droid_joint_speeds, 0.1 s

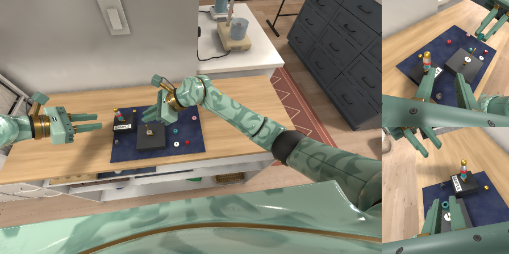R joints 38 12 -52 92 -134 68 -56, 435 101 166, 8 81 -58, 100 -8 2, 15. L joints 16 69 -34 107 120 -43 132, 433 270 169, 41 -71 -58, -87 -49 -1, 34. Torso joints 449. Base. Camera 101 -8 621, 51 -7 -86, -13 -99 0

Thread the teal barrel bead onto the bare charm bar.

[0.02, -0.04, -0.02, 0.00, -0.03, 0.00, 0.05, 0.90, 0.01, 0.00, -0.01, 0.01, -0.01, 0.00, 0.01, 0.69, 0.000, 0.000, 0.000, 0.00]
